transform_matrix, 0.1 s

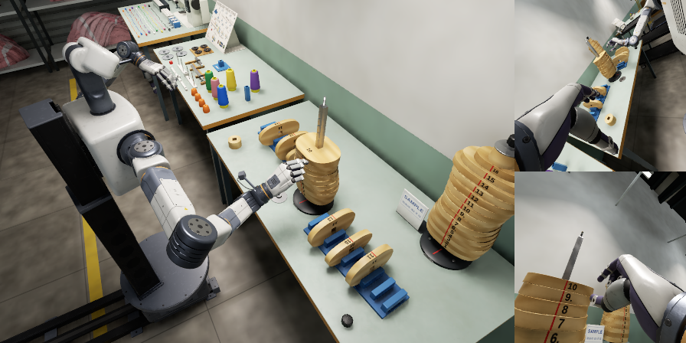R 469 -492 285, 97 -17 -19, 14 -29 95, 16, tips 15 25 125, 15 69 126, 6 43 74, -10 40 66, -21 39 59. L 355 251 334, 12 -32 -94, -32 88 -34, 96, tips 15 12 123, 21 -106 124, 4 -106 125, -13 -107 122, -28 -104 102. Base. Camera -110 -998 998, 44 58 -69, 76 -65 -6
right matrix: 0.215 0.139 0.967 0.469 0.943 -0.289 -0.168 -0.492 0.256 0.947 -0.193 0.285; gripper: 0.016; thumb: 0.015 0.025 0.125; index: 0.015 0.069 0.126; middle: 0.006 0.043 0.074; ring: -0.010 0.040 0.066; little: -0.021 0.039 0.059
left matrix: -0.939 -0.324 0.117 0.355 -0.344 0.882 -0.321 0.251 0.001 -0.342 -0.940 0.334; gripper: 0.096; thumb: 0.015 0.012 0.123; index: 0.021 -0.106 0.124; middle: 0.004 -0.106 0.125; ring: -0.013 -0.107 0.122; little: -0.028 -0.104 0.102
base: 0.000 0.000 0.000

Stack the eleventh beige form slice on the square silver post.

right matrix: 0.325 0.173 0.930 0.462 0.882 -0.412 -0.231 -0.527 0.343 0.895 -0.287 0.277; thumb: 0.015 0.024 0.125; index: 0.015 0.068 0.126; middle: 0.006 0.043 0.073; ring: -0.010 0.040 0.065
